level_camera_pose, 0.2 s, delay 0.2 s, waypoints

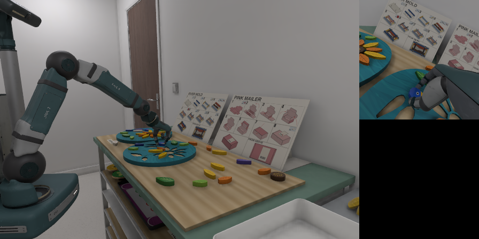R -98 316 1141, -12 95 28, 92 0 40, 14, tips 16 25 125, 15 65 126, 7 44 67. Base. Camera 362, 0 17 98, 100 3 0
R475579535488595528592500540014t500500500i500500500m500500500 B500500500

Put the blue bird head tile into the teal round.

R475578535488595528592500540013t500499500i500501500m500500501 B500500499
